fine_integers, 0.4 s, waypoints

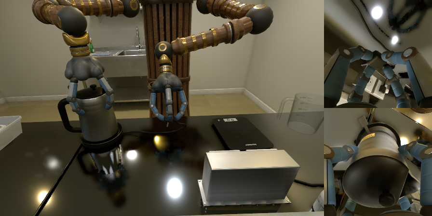R 705 -328 165, 0 0 -100, 35 94 0, 114, tips 0 -68 178, 69 1 178, 0 65 179, -67 1 178. L 701 -33 90, 56 4 -83, -83 -3 -56, 29, tips 0 24 177, 28 0 177, -1 -24 178, -32 0 179. Camera 1273 -55 431, -89 -1 -47, 1 100 -4
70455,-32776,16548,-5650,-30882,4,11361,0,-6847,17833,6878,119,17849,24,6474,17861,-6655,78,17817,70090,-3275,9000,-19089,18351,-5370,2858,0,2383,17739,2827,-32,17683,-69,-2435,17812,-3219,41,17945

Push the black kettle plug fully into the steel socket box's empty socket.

71984,-29713,16634,-5580,-30892,-15,9869,0,-2459,16491,879,-91,15549,14,570,15314,-733,0,15427,72955,-691,8762,-20959,15308,-7441,1355,-50,-1067,15290,-1970,170,14183,-153,2462,13713,2380,-154,13245
